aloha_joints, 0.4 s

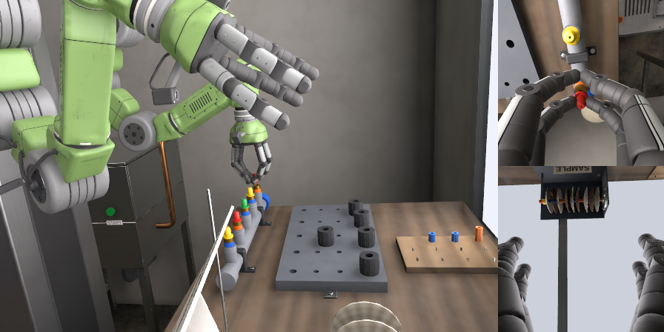R joints 30 -1 50 103 67 -123 -62, 568 -362 367, 82 0 -57, 0 100 0, 126, tips 18 -74 147, 18 74 147, -18 74 147, -18 -74 147. L joints 1 -34 61 90 107 163 97, 386 201 103, 0 0 -100, -99 17 0, 0, tips 18 5 146, 18 -8 146, -18 -11 146, -18 13 146. Torso joints 732. Base. Camera 613 -794 409, -22 94 -26, 97 20 -10
[0.014, -0.588, 1.072, 1.575, 1.871, 2.838, 1.688, 0.00, 0.018, 0.005, 0.146, 0.018, -0.008, 0.146, -0.018, -0.011, 0.146, -0.018, 0.013, 0.146, 0.528, -0.024, 0.865, 1.797, 1.174, -2.147, -1.077, 1.00, 0.018, -0.074, 0.147, 0.018, 0.074, 0.147, -0.018, 0.074, 0.147, -0.018, -0.074, 0.147, 0.732, 0.000, 0.000, 0.000]

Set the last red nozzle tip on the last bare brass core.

[0.014, -0.577, 1.039, 1.578, 1.936, 2.767, 1.754, 0.00, 0.019, 0.003, 0.145, 0.018, -0.004, 0.145, -0.018, -0.007, 0.145, -0.018, 0.008, 0.145, 0.528, -0.026, 0.860, 1.800, 1.171, -2.141, -1.081, 1.00, 0.018, -0.074, 0.147, 0.018, 0.074, 0.147, -0.018, 0.074, 0.147, -0.018, -0.074, 0.147, 0.733, 0.000, 0.000, 0.000]
